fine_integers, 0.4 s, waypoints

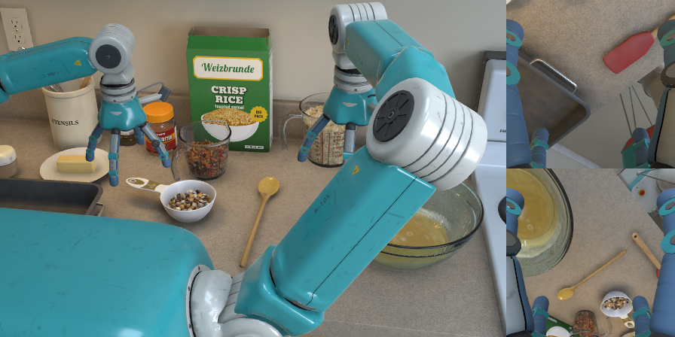R 340 -378 279, 0 0 -100, 0 100 0, 126, tips 0 -73 123, 72 0 123, 0 72 123, -72 0 123. L 419 23 197, 0 0 -100, 0 -100 0, 126, tips 0 73 123, 73 0 123, 0 -73 123, -73 0 123. Camera -552 -389 811, 83 15 -53, 17 -99 -2
33956,-37764,27862,-21,-31410,2,12610,0,-7254,12322,7236,0,12329,0,7236,12329,-7236,0,12329,41865,2253,19693,-31411,-8,8,12610,0,7274,12311,7281,0,12307,0,-7281,12308,-7281,0,12308

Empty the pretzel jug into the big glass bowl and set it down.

33964,-37814,26536,-31,-31422,-1,12610,0,-7253,12323,7235,0,12329,0,7235,12329,-7235,0,12329,41856,2227,18393,-31411,-5,5,12610,0,7274,12311,7282,0,12307,0,-7281,12308,-7281,0,12308
